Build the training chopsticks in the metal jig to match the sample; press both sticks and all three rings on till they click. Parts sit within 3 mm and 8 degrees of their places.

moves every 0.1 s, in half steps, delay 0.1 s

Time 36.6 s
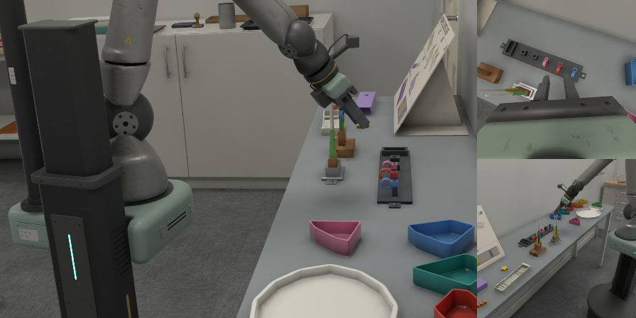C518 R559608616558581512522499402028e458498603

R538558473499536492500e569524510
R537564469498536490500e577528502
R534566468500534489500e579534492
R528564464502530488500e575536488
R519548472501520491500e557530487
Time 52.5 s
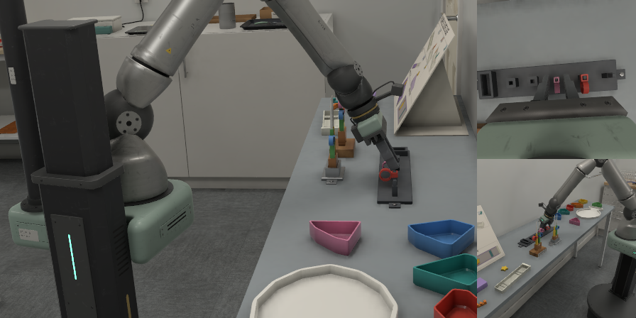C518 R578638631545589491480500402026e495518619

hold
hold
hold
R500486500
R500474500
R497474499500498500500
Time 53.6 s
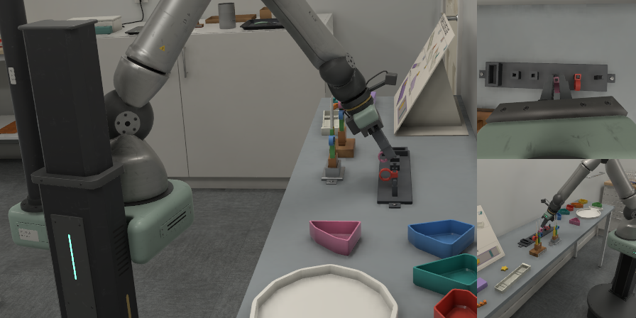C518 R575631629549587498494501400010e489513614

R469492489501464491500
R468492492501462493500
R469492494501464493500
R471492493502464495500
R470490500500462496500
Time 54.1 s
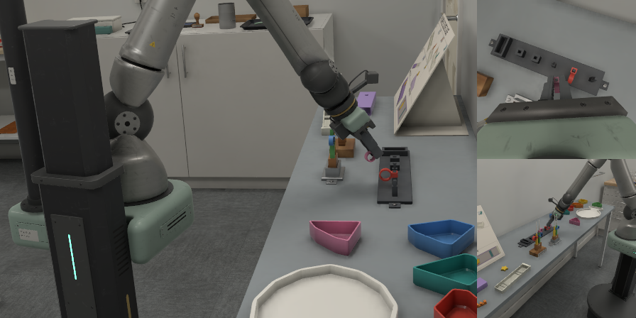C518 R567629627553583517529501404010e482508611

R471486499500464496500
R472484505499462498500
R475480506500462500500
R476474510500464500500
R478470514498464501500
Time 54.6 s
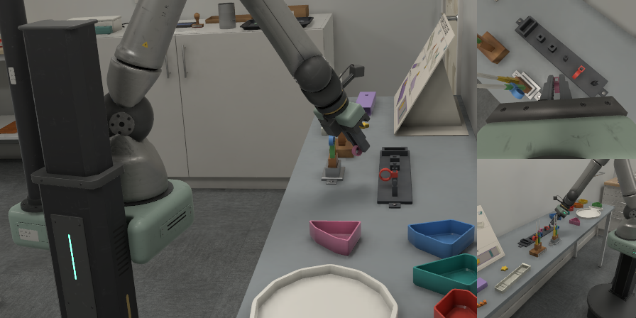C518 R559624627546582535561500420010e477505603

R481466517497462503500
R484462518495462504500
R486458519493462505500
R487454521493462505500
R489450520492464506500
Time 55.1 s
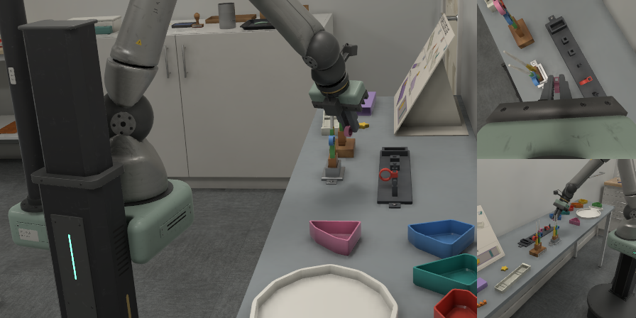C518 R554613632529585545585499447010e471502603

R491446519490466507500
R494444518488466507500
R494446518487468505500
R497456514491476504500
R498470510493484503500
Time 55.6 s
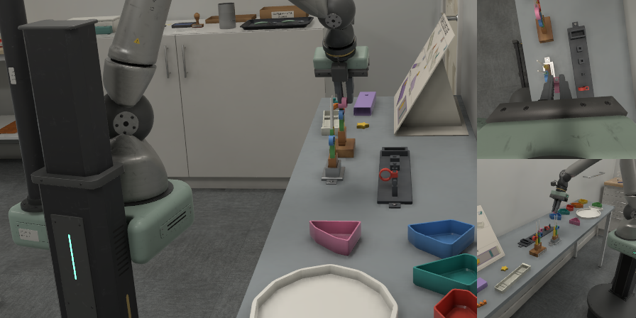C518 R552598637511590542597500475010e468501605

R501486506
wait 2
R500500500
hold
R500498500499498498500
hold
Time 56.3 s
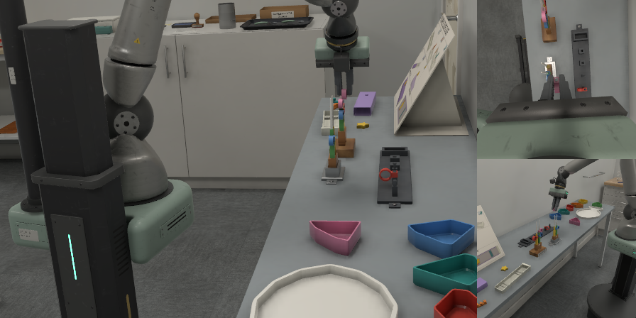C518 R552596638508591540598500480010e467501606

R500500500500500500500
hold
hold
R491502508
R481502517
R473502522
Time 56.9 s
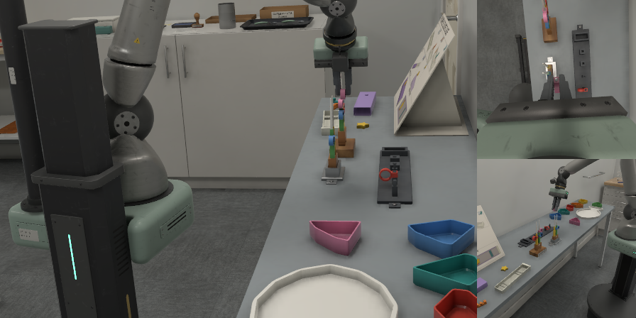C518 R551596639508591540598500481010e467501606

R470506526
R476514521
R488522512
R493536505
R498546501
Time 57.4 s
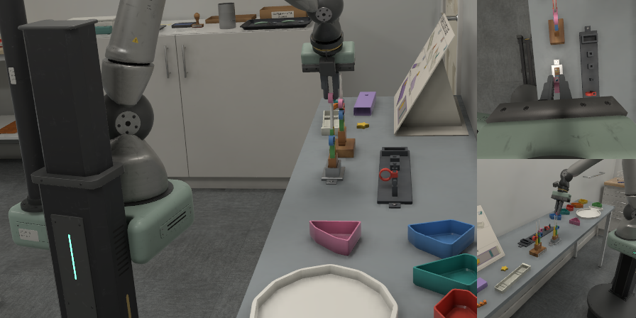C518 R545600644508591540598500480010e463500607

R499556498
R499558498
R500550500
R502540499
R500530500
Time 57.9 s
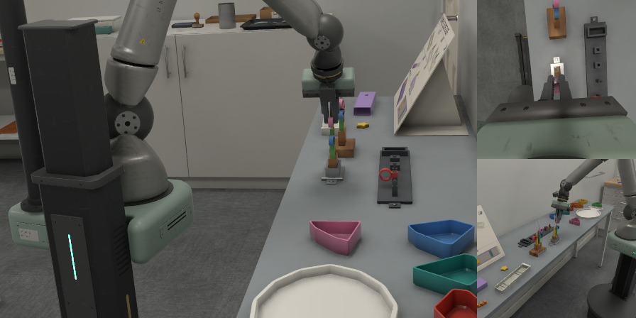C518 R545614644508591540598500481010e471502609

R500522500
R500514500
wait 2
R501510502
R500504500
R500498500
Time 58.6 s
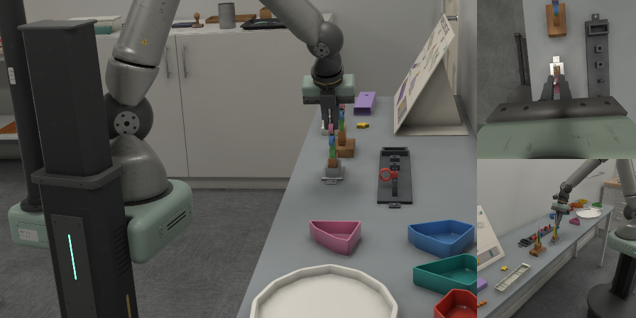C518 R545616644508591540598500481010e473503609

R500492500
R500490500
hold
hold
hold
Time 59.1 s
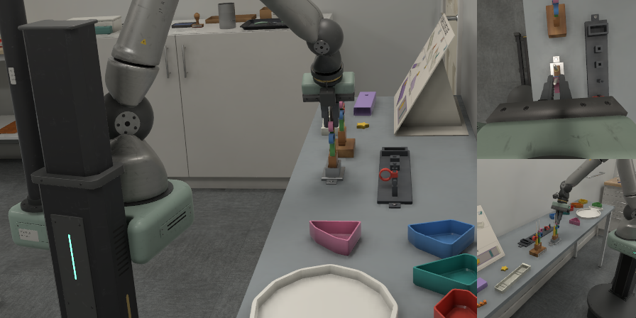C518 R545615644508591540598500481010e472503609

hold
R500504500
R500508500
hold
R500502500500500500518
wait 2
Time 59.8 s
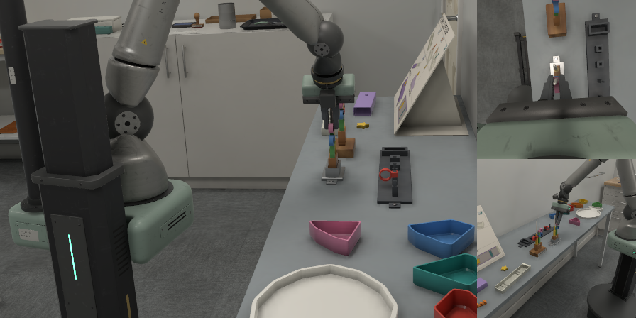C518 R545616644508591540598500481012e473503609

hold
hold
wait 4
R499490498
R499480494
R496480486500502500500
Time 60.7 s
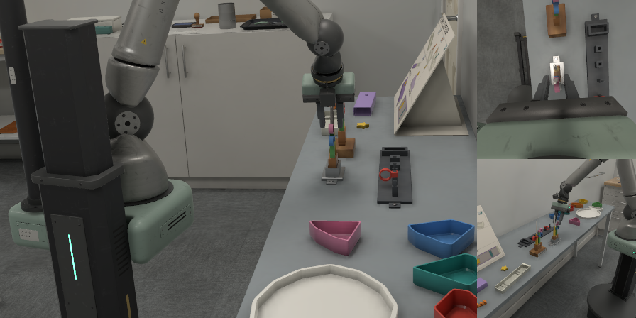C518 R545615644508591540598500481028e472503609

R496484480500506500500
R491478465502514499500
R491472447501522497500
R493470438501530497500
R498474438504534498500
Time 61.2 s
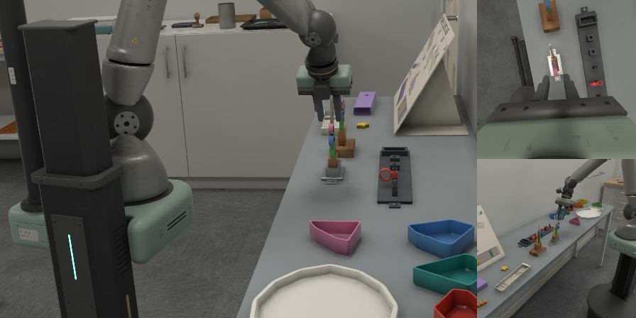C518 R543608634515591539595499468028e465500606

R506482443504536498500
R512490451504536498500
R519500464504536498500
R525506472505536496500
R529514481505536496500
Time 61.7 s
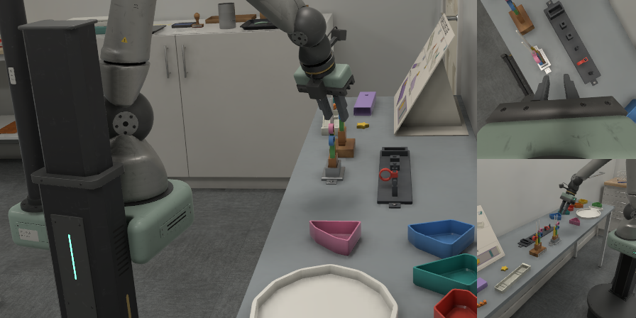C518 R546605621529589535578499438028e457498602

R532520489505536496500
R538526497505536496500
R540532502503536497500
R541534504502536495500
R540536507502536495500
